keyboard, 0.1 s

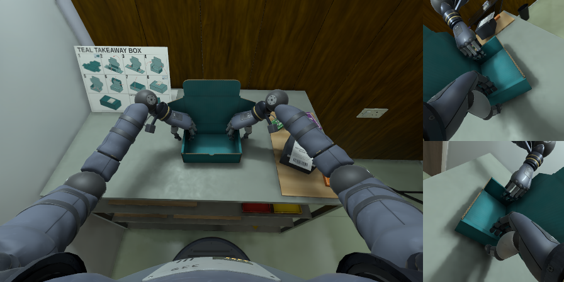R 112 579 436, 0 100 0, -100 0 7, 30, tips 15 24 124, 21 69 125, 4 69 125, -13 70 122, -28 71 110. L -112 580 437, 0 100 0, -100 0 -7, 30, tips 15 -24 124, 21 -69 126, 4 -69 125, -12 -69 121, -27 -71 109. Base. Head 0 54. Camera 1437, 0 81 59, 100 0 0

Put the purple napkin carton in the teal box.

R> r8 L> r7
